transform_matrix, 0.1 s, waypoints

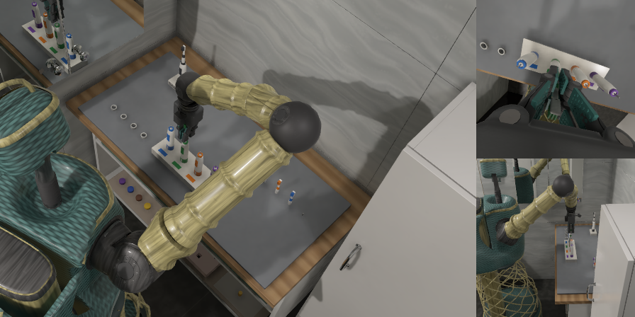R 570 -74 198, 1 0 -100, -25 -97 0, 5. Base. Camera -406 -568 1688, 54 17 -82, 47 -88 13
matrix: 0.968 -0.252 0.009 0.570 -0.252 -0.968 0.001 -0.074 0.008 -0.003 -1.000 0.198; gripper: 0.005
base: 0.000 0.000 0.000

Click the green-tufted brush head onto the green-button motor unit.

matrix: 0.966 -0.260 0.007 0.570 -0.260 -0.966 0.001 -0.074 0.007 -0.003 -1.000 0.198; gripper: 0.000
